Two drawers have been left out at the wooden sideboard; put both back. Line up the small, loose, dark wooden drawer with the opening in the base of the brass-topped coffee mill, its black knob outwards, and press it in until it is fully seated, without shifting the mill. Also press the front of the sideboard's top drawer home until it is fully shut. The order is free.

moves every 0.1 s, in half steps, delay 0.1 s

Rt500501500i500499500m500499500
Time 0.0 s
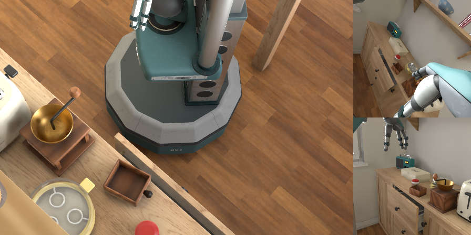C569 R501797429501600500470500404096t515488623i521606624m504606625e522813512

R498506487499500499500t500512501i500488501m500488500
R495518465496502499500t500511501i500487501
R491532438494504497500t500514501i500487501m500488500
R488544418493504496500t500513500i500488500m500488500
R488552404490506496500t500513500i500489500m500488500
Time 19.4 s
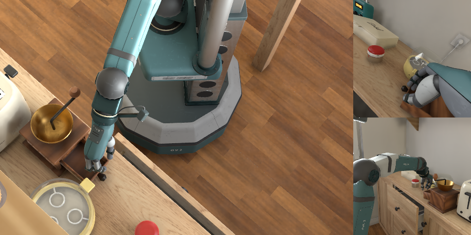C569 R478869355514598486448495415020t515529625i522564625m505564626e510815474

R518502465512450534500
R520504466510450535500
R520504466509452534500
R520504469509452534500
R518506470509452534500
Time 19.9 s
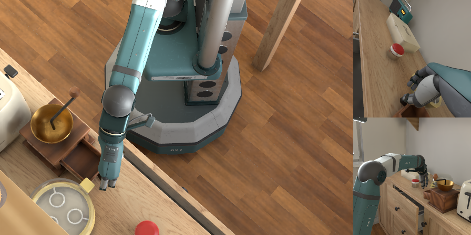C569 R481870346486599496491495401020t515529625i522564625m505564626e509818464

R520506472509452534500
R515510473509452534500
R511532480506460528500
R506552489504472521500
R497556500
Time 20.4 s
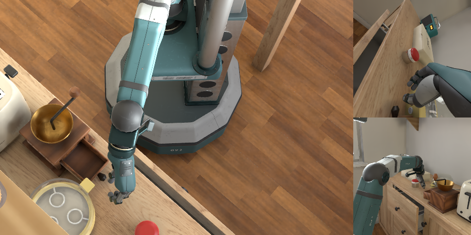C569 R483875340461592493530505405020t515529625i522564625m505564626e509821457

R493544507
R493526507
R496510504
hold
R499500501500500500500
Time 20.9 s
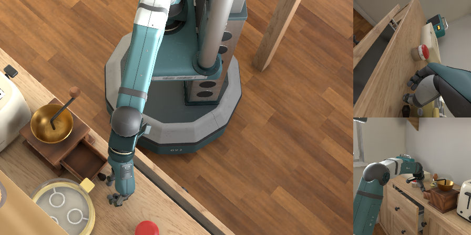C569 R482883341459591492533507406020t515529625i522564625m505564626e509821457

R500500500
hold
R499498501
R492496506500502500500
R483494511500504500500
R480490514500504500500
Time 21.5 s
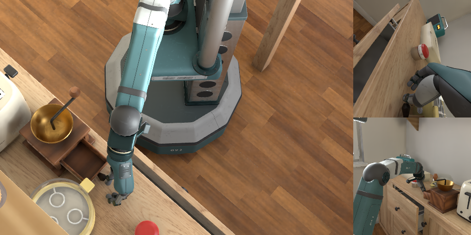C569 R481882342459591493532507405020t515529625i522564625m505564626e509821457

R480486514500504500500
R479484513500504500500
R477484514
R475488520501498507500
R472494526504490513500
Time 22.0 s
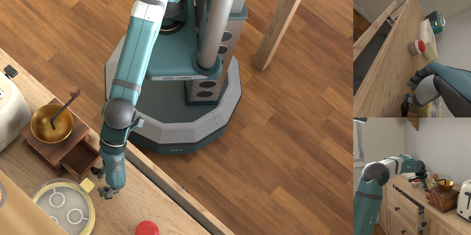C569 R476879345458591494529507404020t515529625i522564625m505564626e508820460

R468500530506484517500
R465502533506482520500
R465504533506482520500
R466504531506482520500
R472502526506488514500
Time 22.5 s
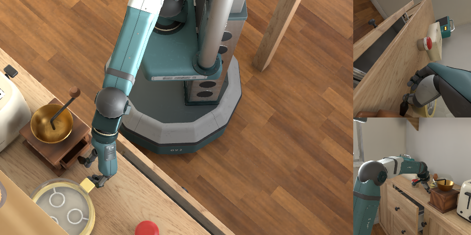C569 R467879353445583491540517410020t515529625i522564625m505564626e508818465

R478500520
R483500514
R487500510500502500500
R492500506
hold
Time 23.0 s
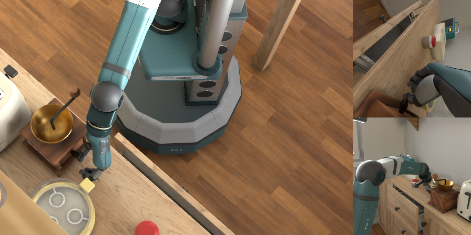C569 R463879357441580491542520412017t516532624i522564625m505564626e508817468

hold
R499502501500500500500t498494501
hold
Rt498493501
Rt498492501
R503500497t498485501i500505500m499505500
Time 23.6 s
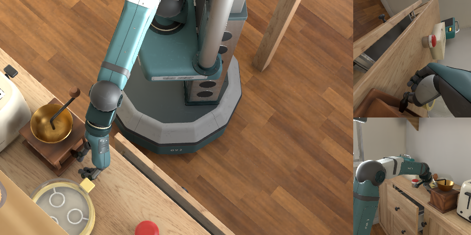C569 R462879357441580491542520412016t516533624i522564625m505564626e508817468

R518496484500496500500t498471500i500517500m500517500
R539492471500492500500t498455497i500528500m500526500
R566490475501486499500t499455494i500526500m500522500
R590492488501482499500t500463492m500517499
R605496508501480499500t501488497
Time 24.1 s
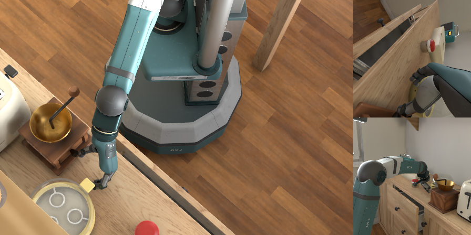C569 R467878353442580489545521413066t515504625i522585626m504584626e509817466

R610500519504480499500t501511504
R610502525504480499500t500517505
R613502525504480499500t500515504
R613502525504478499500
R613502525504478499500
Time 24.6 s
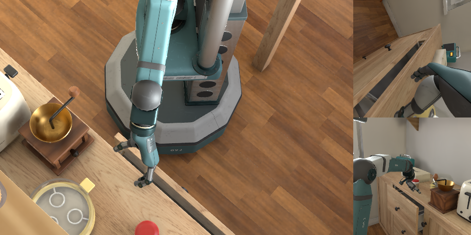C569 R496877357445581480561523424086t515494624i522596625m504596625e515815474

R613504525504478499500
R609508523504478499500
R595530518503480500500
R575556512503486500500
R544576507501492499500
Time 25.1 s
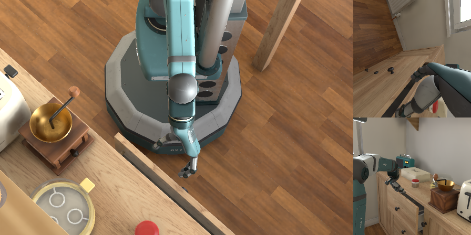C569 R522880362449582472574525438083t515498625i522596625m504596625e519813479

R518584501
R506574500
R501556496
R490530485500504500500
R479512473500506500500
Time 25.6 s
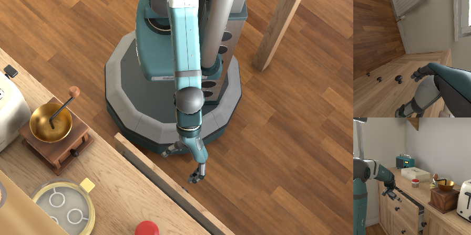C569 R527898362451582471577525441083t515498625i522596625m504596625e520815474

R471500466500508500500
R470498465500506500500
R469500463500506500500
R463500461500508500500m498500501
R456502456499508499500m495501501
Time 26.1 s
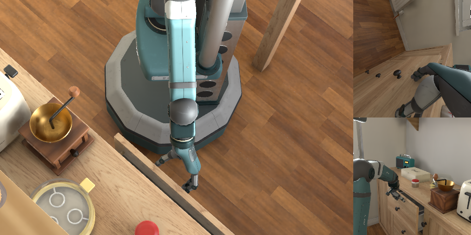C569 R522900355449582474574526437082t515498625i522596625m509595624e519817467

R456502459497508500500m494502502
R459502465497508500500m494503502
R462500468m493504501
R466502475500506500500m493504501
R470500479
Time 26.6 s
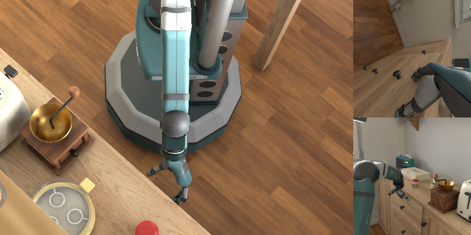C569 R516900347448582477571526434082t515498625i522596625m507594625e518820460

R477500486497504500500m494505500
Rm494504500
R482500493m493505500
hold
R484500496t500494500i499506500m492512500
R496500510499502499500t500490498i499509499m491519499
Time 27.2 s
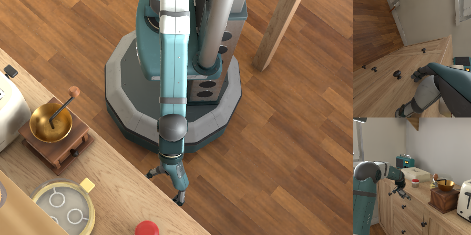C569 R514900345448582477570526434082t515498625i522596625m506594625e518820458

R512498525499500499500i500508498m491521498
R527488544494502494500i500504499m493516497
R537474553490510487500m503501500
R534460548487520479500m507493501
R526454534486528472500
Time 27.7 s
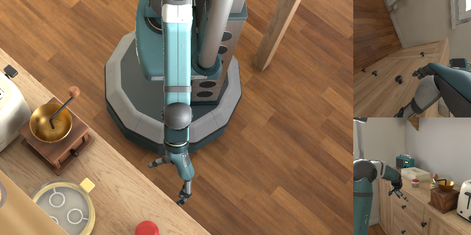C569 R519897353451584475570520431096t515488623i521606624m497615624e519817467

R521450524486532469500m504494501
R520448522484532468500
R520450520486528469500
R519454518487524470500
R514464514490520476500
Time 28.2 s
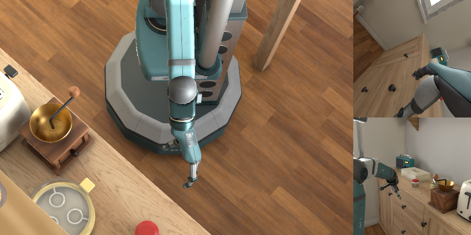C569 R525885360468591474551493414096t515488623i521606624m504606625e518813481

R510476510493514482500
R506486506496508490500
hold
hold
hold
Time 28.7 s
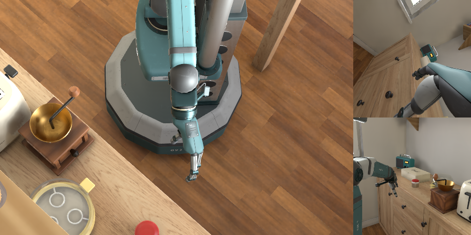C569 R528879362478593471540482410096t515488623i521606624m504606625e518812487

hold
hold
hold
hold
hold
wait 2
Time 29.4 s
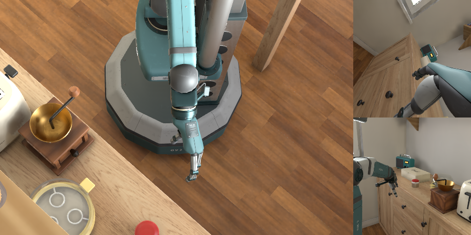C569 R528880362478593471540482410096t515488623i521606624m504606625e518812487

hold
hold
hold
hold
hold
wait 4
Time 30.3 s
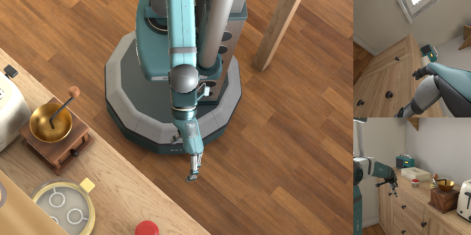C569 R528880362478593471540482410096t515488623i521606624m504606625e518812487

hold
hold
hold
hold
hold
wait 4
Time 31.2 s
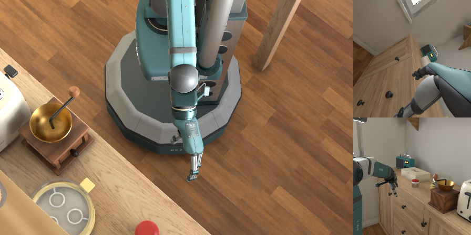C569 R528880362478593471540482410096t515488623i521606624m504606625e518812487

hold
hold
hold
hold
hold
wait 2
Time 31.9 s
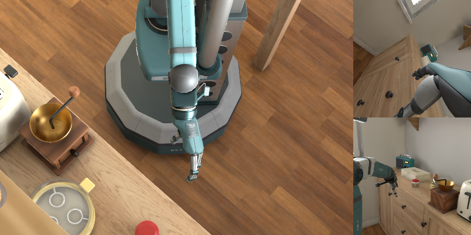C569 R528880362478593471540482410096t515488623i521606624m504606625e518812487

hold
hold
hold
hold
hold
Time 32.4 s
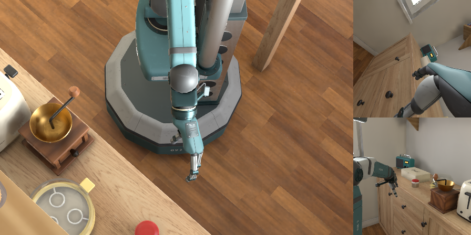C569 R528880362478593471540482410096t515488623i521606624m504606625e518812487

done
